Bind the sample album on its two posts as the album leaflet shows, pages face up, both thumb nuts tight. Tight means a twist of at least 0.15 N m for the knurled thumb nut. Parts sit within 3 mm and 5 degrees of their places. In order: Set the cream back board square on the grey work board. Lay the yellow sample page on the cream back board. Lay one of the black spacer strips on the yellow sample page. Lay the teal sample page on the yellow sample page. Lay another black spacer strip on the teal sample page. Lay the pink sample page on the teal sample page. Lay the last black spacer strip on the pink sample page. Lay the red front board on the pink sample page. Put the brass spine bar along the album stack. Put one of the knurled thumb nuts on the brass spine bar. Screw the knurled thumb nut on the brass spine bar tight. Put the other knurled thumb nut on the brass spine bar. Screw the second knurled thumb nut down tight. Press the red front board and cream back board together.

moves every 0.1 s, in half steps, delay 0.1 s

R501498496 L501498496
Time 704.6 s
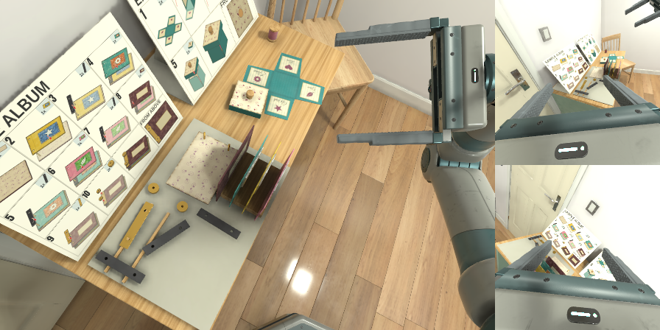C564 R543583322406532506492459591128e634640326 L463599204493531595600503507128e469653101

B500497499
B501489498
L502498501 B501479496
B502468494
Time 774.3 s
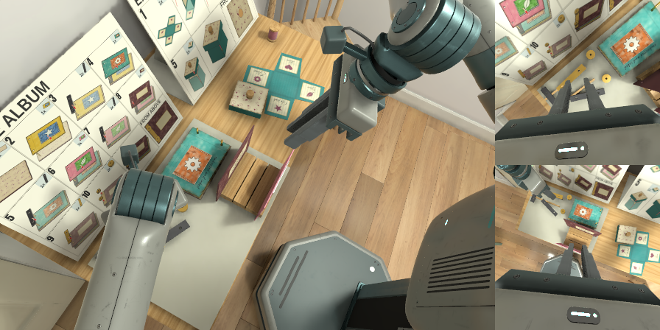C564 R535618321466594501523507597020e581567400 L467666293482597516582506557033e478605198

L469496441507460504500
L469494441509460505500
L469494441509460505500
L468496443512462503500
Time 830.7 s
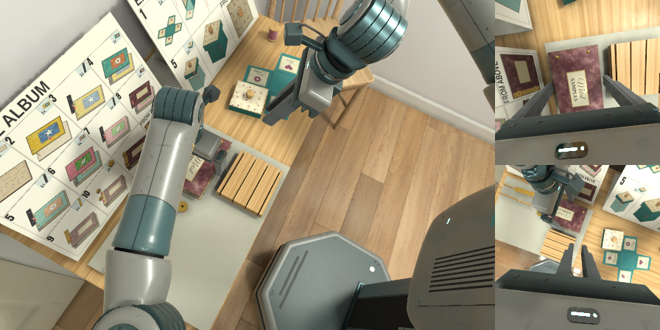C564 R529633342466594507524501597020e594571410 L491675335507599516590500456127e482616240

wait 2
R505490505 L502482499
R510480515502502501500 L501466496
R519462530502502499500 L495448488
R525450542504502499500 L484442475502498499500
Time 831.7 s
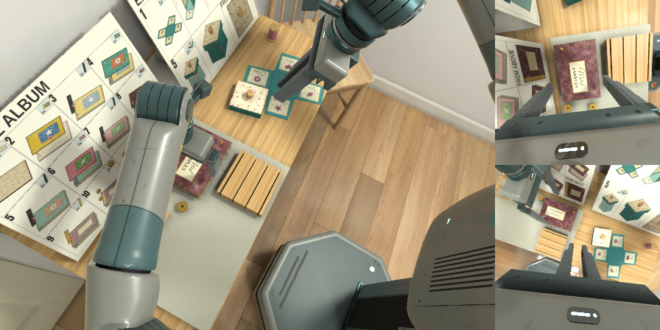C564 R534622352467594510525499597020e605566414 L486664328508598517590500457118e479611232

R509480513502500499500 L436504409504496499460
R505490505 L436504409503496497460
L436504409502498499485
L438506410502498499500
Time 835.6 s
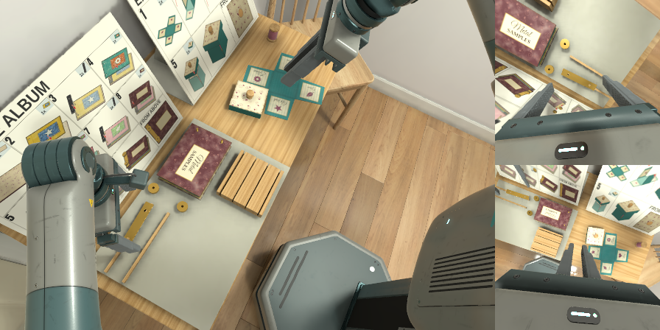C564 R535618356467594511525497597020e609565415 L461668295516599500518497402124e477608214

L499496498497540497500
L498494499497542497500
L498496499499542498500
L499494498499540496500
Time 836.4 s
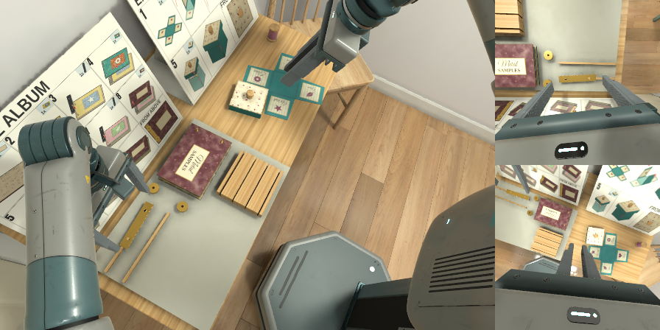C564 R535618356467594511525497597020e609565415 L460667294518598489468495405124e477606222

L501516498
L502510499
hold
hold
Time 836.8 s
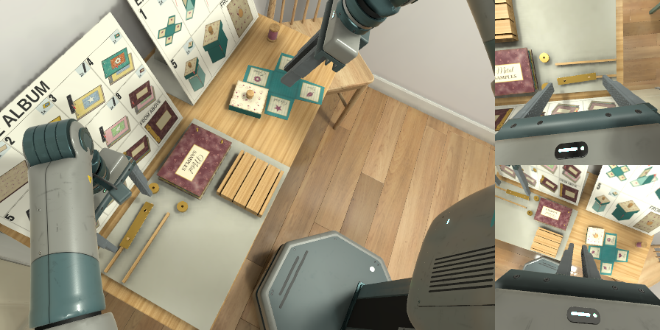C564 R535618356467594511525497597020e609565415 L459670294519598488461496408124e477607223

hold
L501498498
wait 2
L502508501499498504500
L502520501496498505500
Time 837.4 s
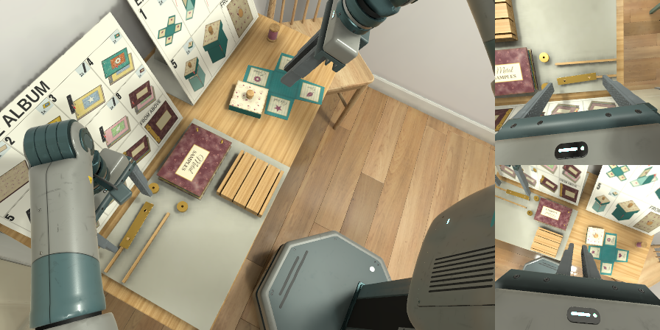C564 R535618356467594511525497597020e609565415 L459670294518598488461496408124e477607223

L502530501496498505500
L502532501
L502526499499500504500
L502520499
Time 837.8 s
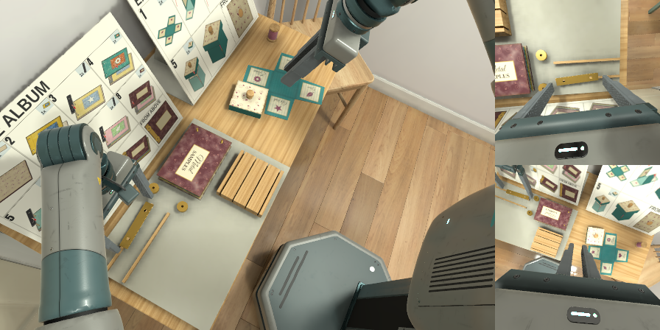C564 R535618356467594511525497597020e609565415 L459676295516598486462493408124e478609224

hold
hold
L501500498
L501500498500500500482
hold
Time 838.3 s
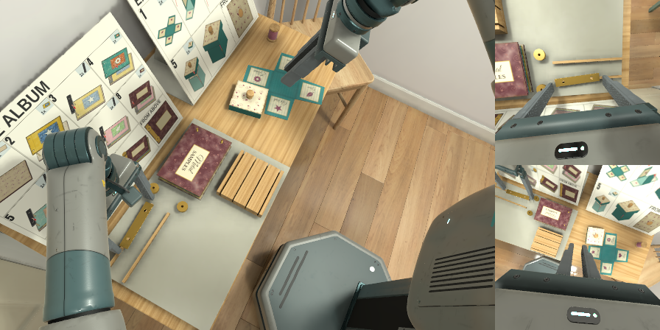C564 R535618356467594511525497597020e609565415 L459678295515598486462493408123e478610223

hold
hold
hold
hold
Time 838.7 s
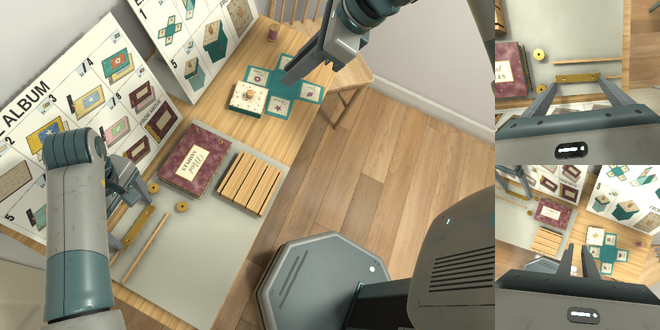C564 R535618356467594511525497597020e609565415 L459678295515598486462493408105e478611223

hold
hold
L502488501
L504476501500498500500
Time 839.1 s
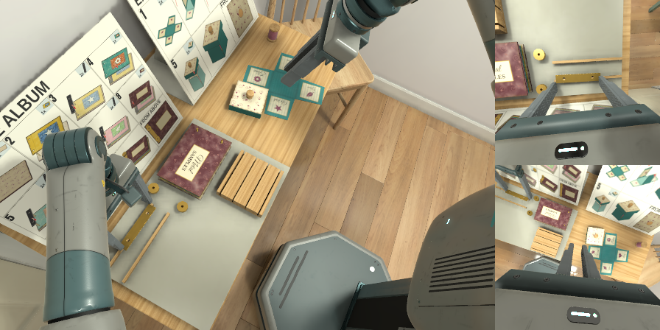C564 R535618356467594511525497597020e609565415 L459678295515598486462493408105e478611224

L505466504502492501500
L507464504501484502500
L506470502503474505500
L506480500503464505460
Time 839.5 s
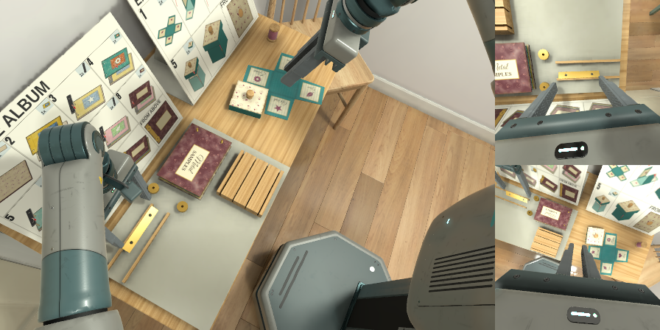C564 R535618356467594511525497597020e609565415 L460673295515598487467493406105e478608223

L504488499505458505460
L505492497505458504460
L503492497505458504464
L505492497506458502500
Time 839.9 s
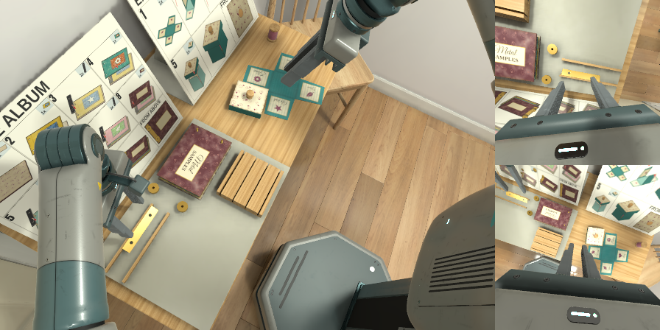C564 R535618356467594511525497597020e609565415 L460670295514599493490494401064e477608219

L505492497504458501500
L505494497504458501500
L504494499504456501500
L505492497506456502500
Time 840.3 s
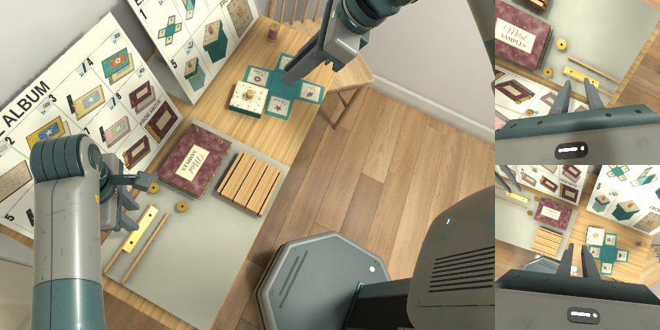C564 R535618356467594511525497597020e609565415 L461669295514599499516497401033e477609215

L505492497506458500500
L505492497504458499500
L505492497505458497500
L505492497505458497500
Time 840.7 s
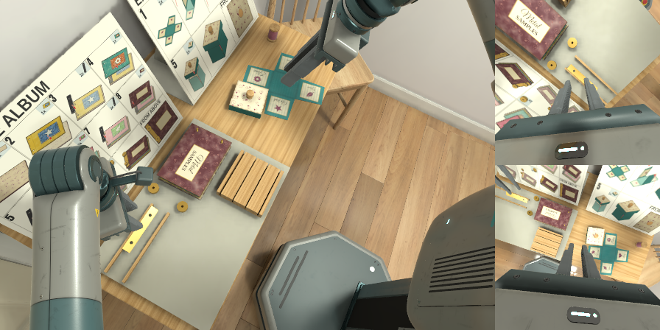C564 R535618356467594511525497597020e609565415 L462668295513599506542500409033e477610210

L504492499505458497500
L505492497505458495500
L505492497505458495500
L505492497505458495500
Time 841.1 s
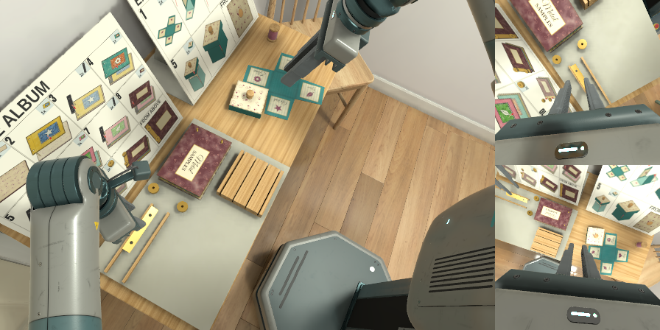C564 R535618356467594511525497597020e609565415 L462667295512599512565501424033e478611205

L504492499505458495500
L504494499506458493500
L504502499504464493500
L505508497504474495500
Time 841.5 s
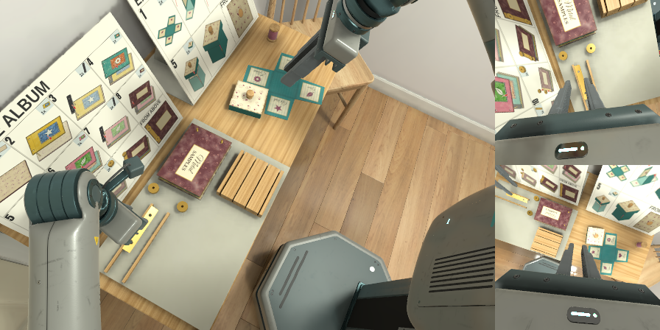C564 R535618356467594511525497597020e609565415 L463666295511598519583501444033e478612201

L502514499502484499500
L502514499e501504496
L502510499
hold
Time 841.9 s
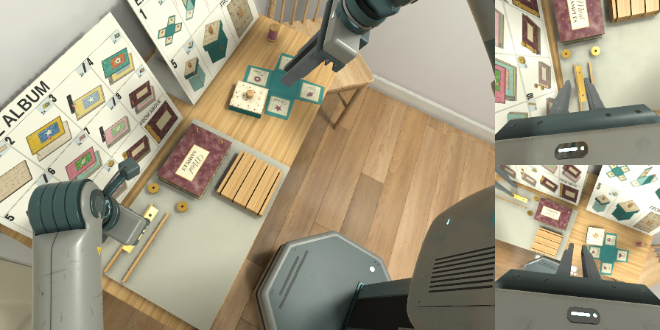C564 R535618356467594511525497597020e609565415 L463669294511597521589500454033e479613199

hold
hold
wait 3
L502498499499508502540
L502500499501516504540
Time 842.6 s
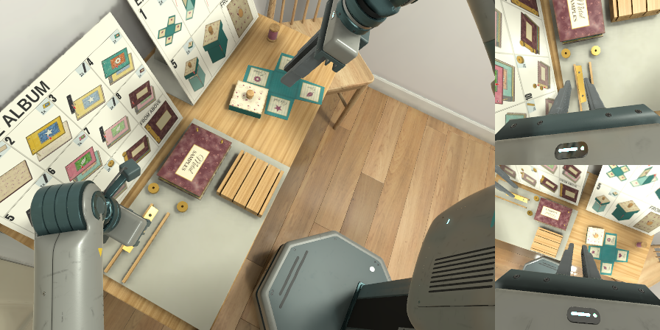C564 R535618356467594511525497597020e609565415 L463669294511597521589500454036e479613198

L503500497500526508540
L503500497499534512540
L505498497498538514535
L505498497500540515500
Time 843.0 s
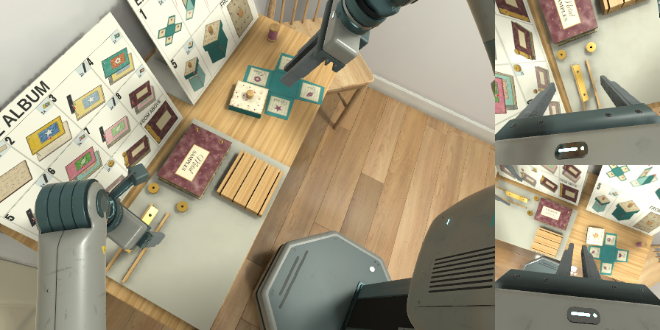C564 R535618356467594511525497597020e609565415 L463670294509598519580505440123e479613199

L504500495499540512500
L504500495499540512500
L505500495499540512500
L505500495499540512500
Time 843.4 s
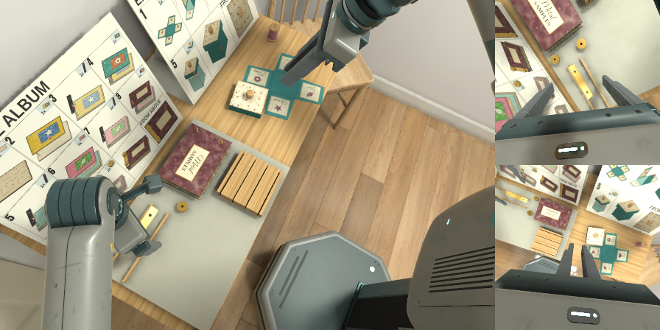C564 R535618356467594511525497597020e609565415 L464670293506598517562510422123e479612199

L504500495497540512500
L504500495497540512500
L505500495497540512500
L505500495497540512500
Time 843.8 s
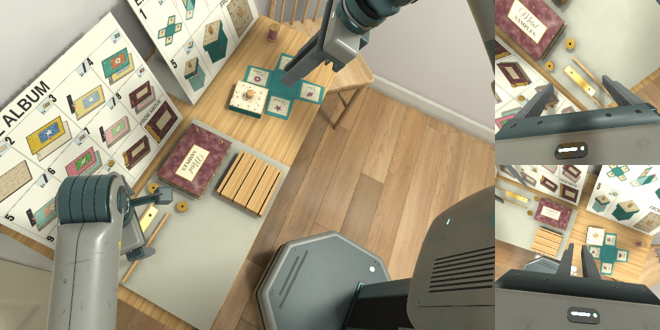C564 R535618356467594511525497597020e609565415 L464670293502599514539512409123e478611200

L504498495495540511500
L504498495495542511500
L505498495495542511500
L505500495495540511500
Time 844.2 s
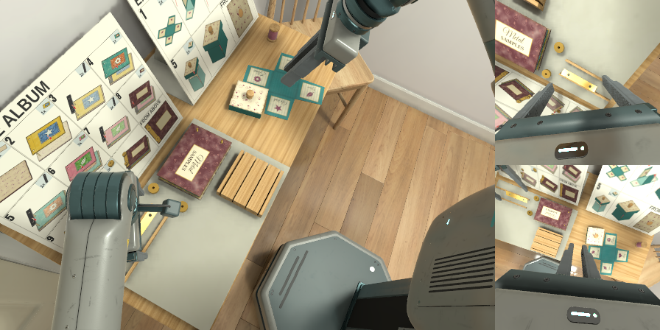C564 R535618356467594511525497597020e609565415 L465670292499599511513512402123e478610200

L504500495495540509500
L504500495493540509500
L504500495493540509500
L505500495493540509500
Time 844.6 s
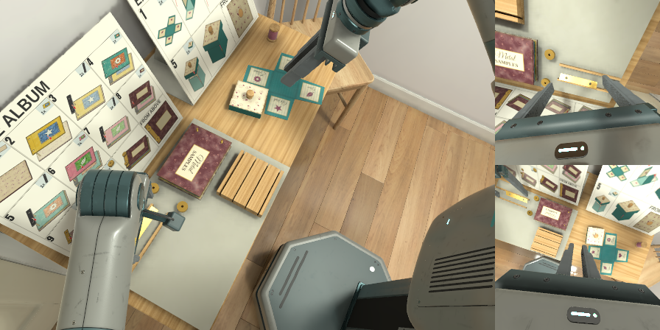C564 R535618356467594511525497597020e609565415 L465671291495600509488508401123e478609201

L505500495493540509500
L503498497493540509500
L503498497493534509500
L503498497495526505500
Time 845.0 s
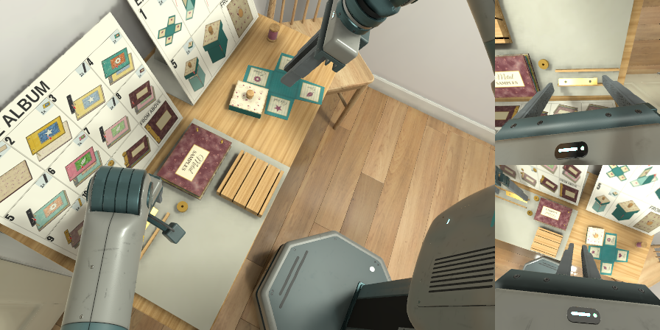C564 R535618356467594511525497597020e609565415 L466671291492599506463503407123e478608201

hold
L502498499498506501500
hold
hold
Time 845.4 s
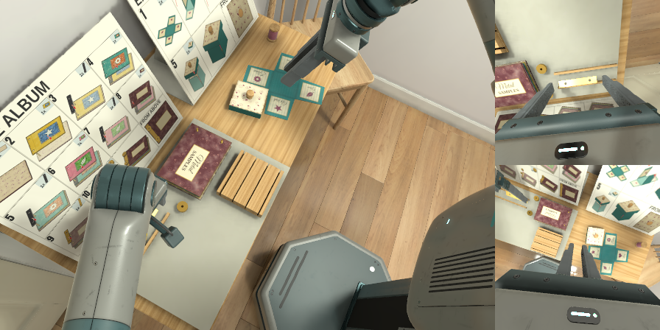C564 R535618356467594511525497597020e609565415 L466671290491599505455500411123e478607202

hold
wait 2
L502510501501500498500
L502520501
L502530501499500498500
